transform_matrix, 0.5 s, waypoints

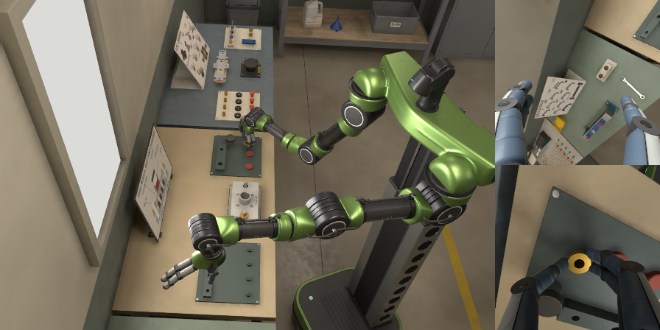R 306 -760 887, 0 0 -100, -13 99 0, 26, tips 0 -21 145, 12 22 146, -12 23 147. L 845 159 1351, 49 -3 -87, -87 -1 -49, 126, tips 0 75 145, 12 -74 147, -12 -74 147. Base. Camera 972 828 2561, -27 -63 -73, -93 35 4
right matrix: -0.991 -0.131 0.002 0.306 -0.131 0.991 0.002 -0.760 -0.003 0.002 -1.000 0.887; gripper: 0.026; thumb: 0.000 -0.021 0.145; index: 0.012 0.022 0.146; middle: -0.012 0.023 0.147
left matrix: -0.010 -0.870 0.493 0.845 -0.999 -0.008 -0.035 0.159 0.034 -0.493 -0.869 1.351; gripper: 0.126; thumb: 0.000 0.075 0.145; index: 0.012 -0.074 0.147; middle: -0.012 -0.074 0.147
base: 0.000 0.000 0.000

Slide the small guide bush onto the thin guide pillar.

right matrix: -0.980 -0.201 0.001 0.324 -0.201 0.980 0.003 -0.720 -0.001 0.003 -1.000 0.937; gripper: 0.011; thumb: 0.000 -0.009 0.141; index: 0.012 0.013 0.144; middle: -0.012 0.012 0.143
left matrix: -0.010 -0.871 0.492 0.845 -0.999 -0.008 -0.035 0.159 0.034 -0.492 -0.870 1.351
